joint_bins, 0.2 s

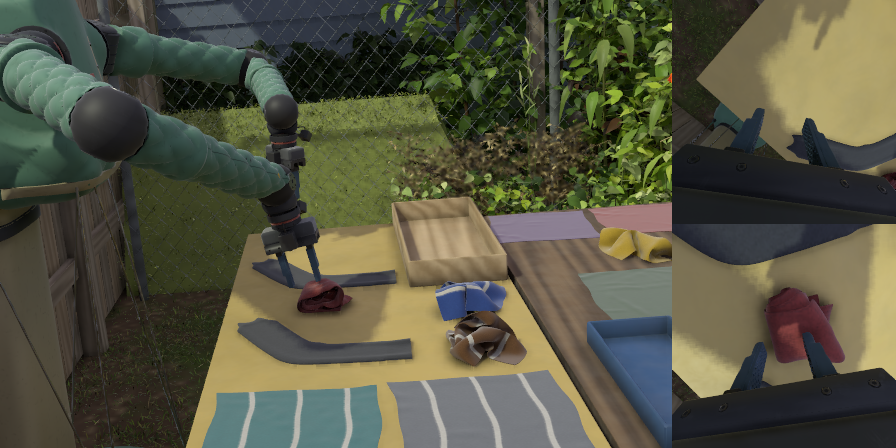R joints 82 58 -114 122 56 -64 -12, 627 -275 62, 21 -1 -98, 98 -5 21, 48. L joints 71 52 -92 128 70 -85 118, 560 169 142, 0 1 -100, 64 -77 -1, 50. Torso joints 788. Base. Camera 821 -2072 679, -6 96 -27, 100 4 -8

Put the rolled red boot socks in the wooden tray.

125 127 124 129 110 131 141 110 128 128 128 128 128 128 128 116 128 128 128 128
